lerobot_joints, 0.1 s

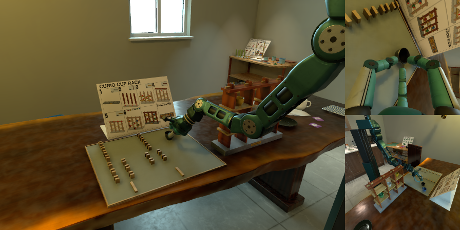R joints 35 26 67 33 -66 46, 600 -310 73, 56 -51 -65, -34 -86 39, 25, tips 0 -21 152, 18 11 152, -18 10 152. Torso joints 707. Base. Camera 274 672 605, 29 -87 -39, -95 -32 2
{"j1.pos": 34.5, "j2.pos": 25.8, "j3.pos": 67.2, "j4.pos": 33.1, "j5.pos": -66.0, "j6.pos": 45.9, "grip.pos": 17, "thumb_x.pos": 0.0, "thumb_y.pos": -20.9, "thumb_z.pos": 152.3, "index_x.pos": 18.5, "index_y.pos": 10.7, "index_z.pos": 152.0, "middle_x.pos": -18.1, "middle_y.pos": 10.5, "middle_z.pos": 152.0, "t1.pos": 707.3, "forward.pos": 0.0, "left.pos": 0.0, "turn_left.pos": 0.0}

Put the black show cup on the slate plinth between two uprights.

{"j1.pos": 34.8, "j2.pos": 26.6, "j3.pos": 63.8, "j4.pos": 33.8, "j5.pos": -64.0, "j6.pos": 44.1, "grip.pos": 17, "thumb_x.pos": 0.0, "thumb_y.pos": -21.0, "thumb_z.pos": 152.2, "index_x.pos": 17.9, "index_y.pos": 10.3, "index_z.pos": 152.1, "middle_x.pos": -17.7, "middle_y.pos": 10.4, "middle_z.pos": 152.0, "t1.pos": 707.2, "forward.pos": 0.0, "left.pos": 0.0, "turn_left.pos": 0.0}
